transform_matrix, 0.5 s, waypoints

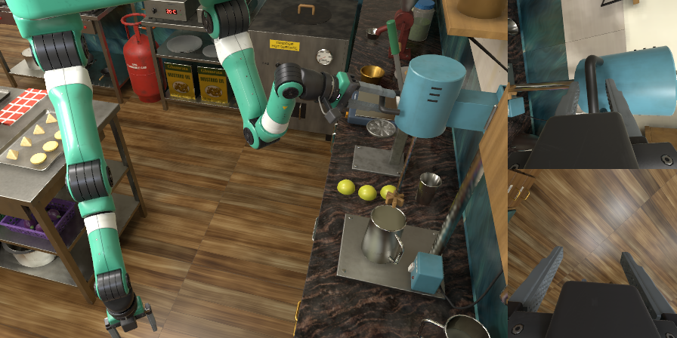R 389 -243 82, 0 0 -100, 0 -100 0, 80. L 340 461 579, 26 91 -32, 22 26 94, 36. Base. Camera 954 -130 1121, -67 28 -69, 40 92 -2
right matrix: 1.000 0.000 0.000 0.389 0.000 -1.000 0.000 -0.243 0.000 0.000 -1.000 0.082; gripper: 0.080
left matrix: -0.941 0.218 0.259 0.340 0.312 0.265 0.912 0.461 0.131 0.939 -0.317 0.579; gripper: 0.036
base: 0.000 0.000 0.000

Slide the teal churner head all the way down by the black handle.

left matrix: -0.941 0.218 0.259 0.340 0.313 0.264 0.912 0.461 0.131 0.939 -0.317 0.577; gripper: 0.000
